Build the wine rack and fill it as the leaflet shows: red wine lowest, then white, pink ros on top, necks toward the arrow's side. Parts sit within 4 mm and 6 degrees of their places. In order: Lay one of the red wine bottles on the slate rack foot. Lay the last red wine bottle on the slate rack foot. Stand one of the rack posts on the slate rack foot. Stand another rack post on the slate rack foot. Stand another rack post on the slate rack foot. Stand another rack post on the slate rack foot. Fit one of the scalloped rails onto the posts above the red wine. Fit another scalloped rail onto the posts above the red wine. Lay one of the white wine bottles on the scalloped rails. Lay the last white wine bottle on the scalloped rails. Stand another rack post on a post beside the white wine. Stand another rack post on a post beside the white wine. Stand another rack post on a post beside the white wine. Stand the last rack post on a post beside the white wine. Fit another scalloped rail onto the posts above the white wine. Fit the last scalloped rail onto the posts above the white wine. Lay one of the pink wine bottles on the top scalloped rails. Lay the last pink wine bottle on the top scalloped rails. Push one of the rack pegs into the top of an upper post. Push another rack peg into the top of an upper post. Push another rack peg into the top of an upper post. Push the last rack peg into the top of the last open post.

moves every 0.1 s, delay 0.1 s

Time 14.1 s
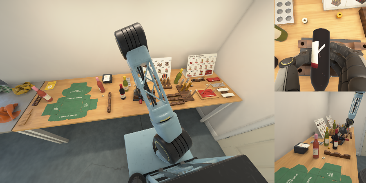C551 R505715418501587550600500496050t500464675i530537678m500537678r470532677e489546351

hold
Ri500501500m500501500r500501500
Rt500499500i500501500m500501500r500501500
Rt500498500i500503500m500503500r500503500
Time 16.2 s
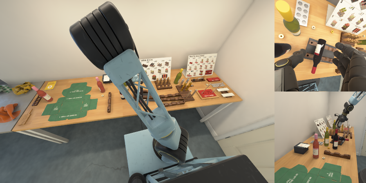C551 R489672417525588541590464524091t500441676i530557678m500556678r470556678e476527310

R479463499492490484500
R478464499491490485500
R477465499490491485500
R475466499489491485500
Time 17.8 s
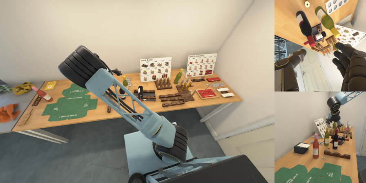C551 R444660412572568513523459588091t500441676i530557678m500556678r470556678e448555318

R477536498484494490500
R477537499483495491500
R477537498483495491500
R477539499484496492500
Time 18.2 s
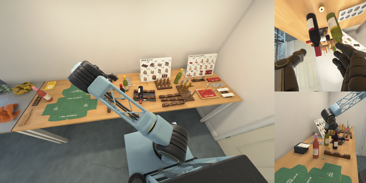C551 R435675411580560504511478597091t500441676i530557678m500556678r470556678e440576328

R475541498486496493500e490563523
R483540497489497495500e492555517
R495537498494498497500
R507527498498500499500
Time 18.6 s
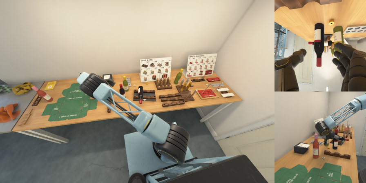C551 R426691410586551498504498600091t500441676i530557678m500556678r470556678e435601336

R512516499499500500500
R511507500
R506502500
hold
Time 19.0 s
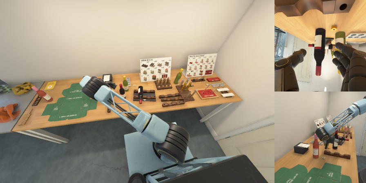C551 R429699409587550497503501600091t500441676i530557678m500556678r470556678e435605337

hold
R508504499i500499500r500499500
R517510499501500500500t500504500i500496500m500496500r500495500
R526514498t500505500i500495500m500495500
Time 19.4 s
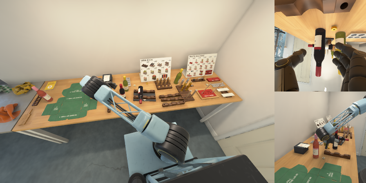C551 R430700409586550497503501600091t500441676i530556678m500556678r470556678e435604337

R529516498i500495500r500495500
R531517498t500504500i500495500m500495500r500495500
R530517499t500504500i500495500m500495500r500495500
R527515499t500505500i500495500m500495500
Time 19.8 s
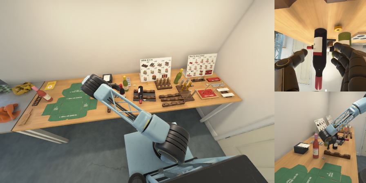C551 R441706408587550497503500600082t500446676i530551678m500551678r470551678e436601337

R523513499t500500499i500499500m500500499r500500501
R517509499t500505500i500497500m500497500r500497500
R512506500t500501500i500499500m500499500r500499500
R506503500t500503500i500498500m500498500r500498500
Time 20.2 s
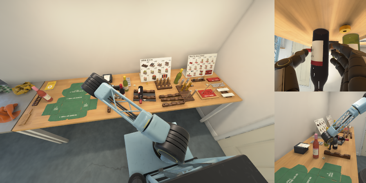C551 R451712408587550497504500600076t500449676i530548678m500548678r470548678e437599338

Rt500501500i500499500
Ri500499500
Ri500501500
Rt500502500i500498500m500498500r500498500
Rt500505500i500495500m500495500r500495500
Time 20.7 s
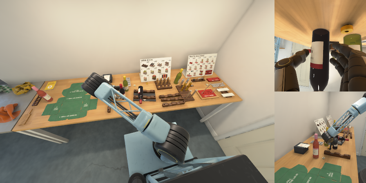C551 R453713408587550497503500600072t500451676i530546678m500546678r470546678e437599338

Rt500508500i500491500m500492500r500492500
Rt500511500i500489500m500489500r500489500
Rt500512500i500488500m500488500r500488500
Rt500512500i500489500m500489500r500489500
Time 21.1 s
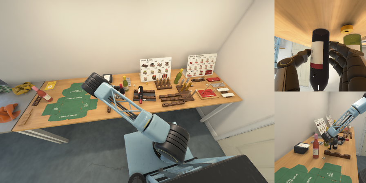C551 R453713408587550497503500600055t500459676i530537678m500537678r470537678e437599338

Rt500499500i500501500m500501500r500495500
Rt500502499i500498499m500499499r500500499
Rt500513497i500492498m500493498r500496499
Rt500525493i500486497m500486497r500490497
Rt500532489i500482495m500482496r500485496
hold
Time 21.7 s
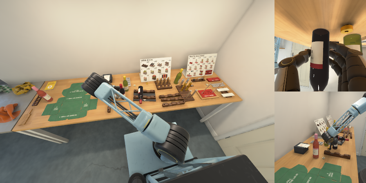C551 R453713408587550497504499600051t500462676i530536678m500536678r470530678e437599338

Ri500481496m500482496
Rt500530490
hold
R500498500
R502489500
R505478500501500501500
R514469499507502503500
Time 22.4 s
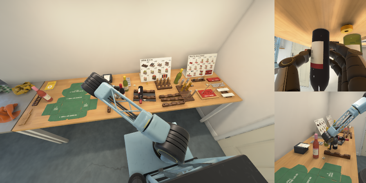C551 R453712408586550497503500600050t500462675i530536679m500536678r470529677e437598338

R521467497512503505500
R524471497515504507500
R521476497516505509500
R519479498517505509500
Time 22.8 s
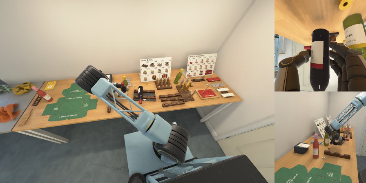C551 R460700407583556502507486599050t500462676i530536679m500536678r470529677e440581332

R519479498516506509500
R518479497516506510500
R520480497515506510500
R520481497515506510500
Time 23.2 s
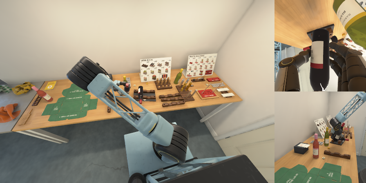C551 R468693407575565510519465592050t500462676i530536679m500536678r470529677e444566324

R520481497515507511500
R520481497514508511500
R521482497514508511500
R522484497513508511500
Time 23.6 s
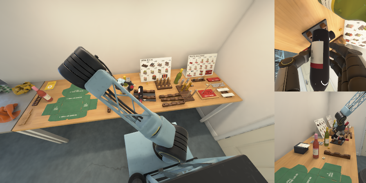C551 R476686406566573518534450580050t500462676i530535679m500536678r470529677e449552316

R523485497513508512500
R524486497512508512500
R524488497512508512500
R524490497511508512500
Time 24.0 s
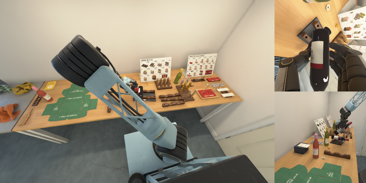C551 R485681405555580525551444565050t500462676i530535679m500536678r470529677e456542309

R526492497511509513500
R526495497510509514500
R526498496510510514500
R526500496509510513500
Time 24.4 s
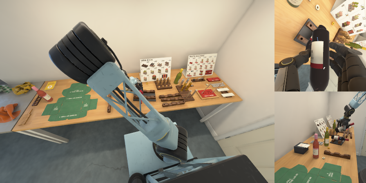C551 R495679405543584532569446548050t500462676i530535679m500536678r470529677e463534306

R526501496509510513500
R526503497508509514500
R526506497508510515500
R525508497507510515500
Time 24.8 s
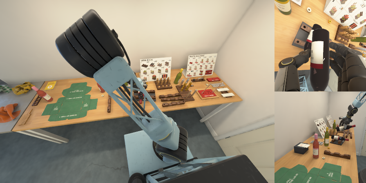C551 R506680404531587538584456531050t500462676i530535679m500536678r470529678e471529307

R523509497506510515500
R521509497505509514500
R520509498505508514500e537492524
R518510497504508513500
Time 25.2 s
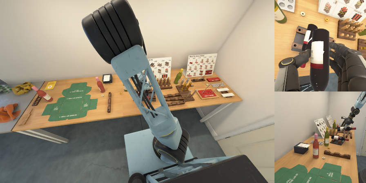C551 R515684403519588544595473515050t500462676i530535679m500536678r470529678e484525316

R516510497503507512500
R517511497503507512500e531499525
R519513498502507512500e526504527
R523516496501506511500e523510529
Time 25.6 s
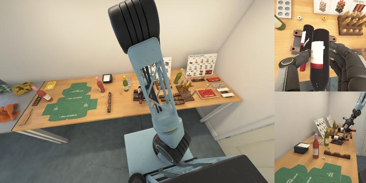C551 R522689402508587548599489503050t500462676i530536679m500536678r470529678e495524326

R519517497501504507500e516512527
R511515498e507513521
R503510499e501508512
R500503499499500500500e500504504
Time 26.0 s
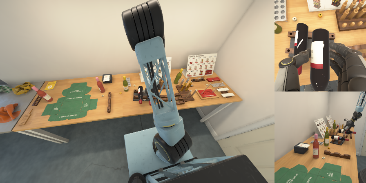C551 R529697402502587550600500497050t500463675i530535679m500536678r470529678e500529337

Ri500481494m500481495e502500499
hold
hold
hold
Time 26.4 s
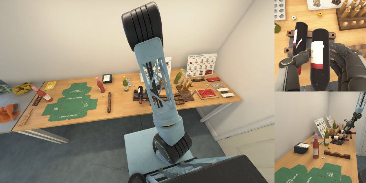C551 R529698402502587549600500497050t500463675i530535678m500536678r470529678e500530338

hold
hold
R500503507
R501508516
R501513526
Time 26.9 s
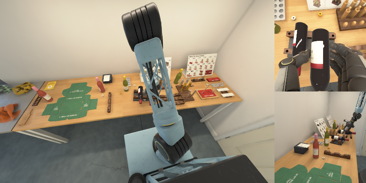C551 R529699404502587549600500497050t500463675i530535678m500536678r470529678e500530339

R501515530500501500500
R501519529
R501523524e494526526
R501522514
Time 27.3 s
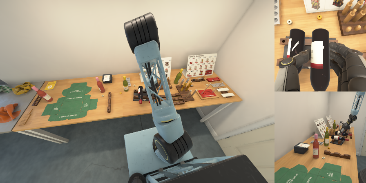C551 R530707415502587549600500495050t500463675i530535678m500536678r470529678e500538349

R500519505
R500513499
R500509499
hold
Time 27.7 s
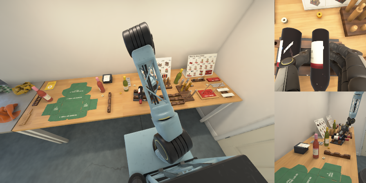C551 R530715418502587549600500496050t500463675i530535678m500536678r470529678e497547356

hold
hold
R500500500t500523494i500486497m500486497r500491498
Rt500508498i500495499m500495499r500497499
R500499500t500499500i500501500m500501500r500501500
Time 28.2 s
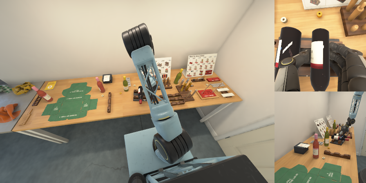C551 R530716418502587550600500496050t500463675i530535678m500536678r470529678e496548357

hold
Ri500501500m500501500
Rt500500499i500501500m500501500r500501500
Rt500498500i500503500m500503500r500503500
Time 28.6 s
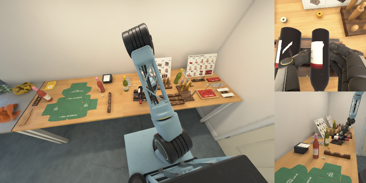C551 R530716418502587549600500496054t500460676i530537678m500537678r470531678e496548357

R500498500t500494500i500507500m500507500r500509499
R500489499t500489500i500509500m500509500r500518499
R500479499t500491500m500507500r500514500
R500468499t500496500r500508500
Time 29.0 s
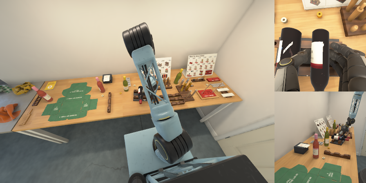C551 R530714418502587549600500496064t500455676i530542678m500543678r470539678e498546356

R500464500e516469473
R501469500
R501479500
R500490501
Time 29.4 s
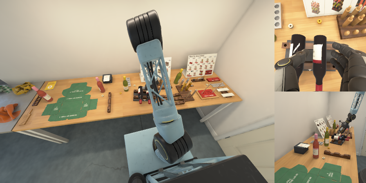C551 R530701418502587549600500496072t500451676i530546678m500546678r470547678e503535347

R500496501
hold
hold
hold
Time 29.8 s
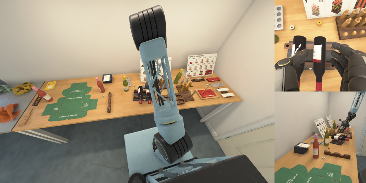C551 R530698418502587549600500496072t500451676i530546678m500546678r470547678e505532344

Rt500494503i500512502m500507502r500510501
Rt500479504i500535501m500521503r500532501
Rt500465502i500558492m500530502r500553495
Rt500463498i500554486m500532499r500558485
Rt500475497i500539483m500526497r500543482
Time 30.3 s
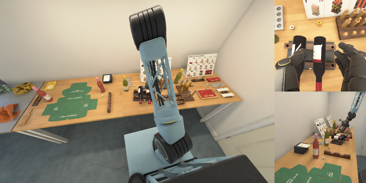C551 R530698418502587549600500496107t500434680i530578680m500565681r470576680e505532344

Ri500521487r500522487
Rt500492498i500514490m500507498r500514489
Rt500496499i500510492r500509493
R500498500t500500499m500499499
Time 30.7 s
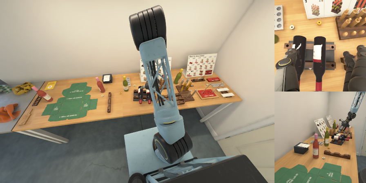C551 R530698418502587549600500496152t500409677i530619662m500590678r470618662e505532344

R502490502500499499500t500506500m500495500
R505481504499497497500t500509500m500492500
R509479507498494493500t500510499m500490500
R511482510497490489500t500510500m500490500
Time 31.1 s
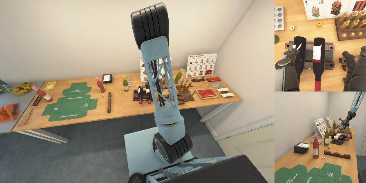C551 R531695419503587549600498498149t500413677i530625657m500585678r470625657e508529342

R510487510496488486500t500509500m500490500
R509488509495487486500t500507500m500489500
R508489507495487486500t500506500m500489500
R508490508495487486500t500506499m500489500
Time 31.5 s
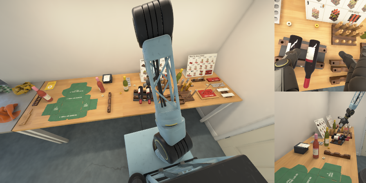C551 R535688422511589545597481514125t500424677i530625657m500572678r470625657e508526338

R507491508494487486500t500507499m500489500
R507490508493487486500t500507500m500489500
R509489507493486487500t500508500m500489500
R508489508493486487500t500508500m500489500e517496500
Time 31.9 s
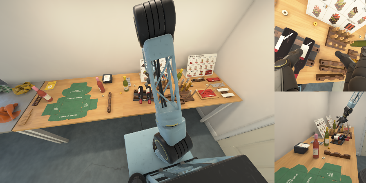C551 R539684425520589541587465534105t500431676i530625657m500559678r470625657e509526337

R508490508493486488500t500509500m500488500e519497502
R509490509492487488500t500509500m500488500
R510490508492486489500t500509500m500488500
R509490509491486489500t500509500m500488500
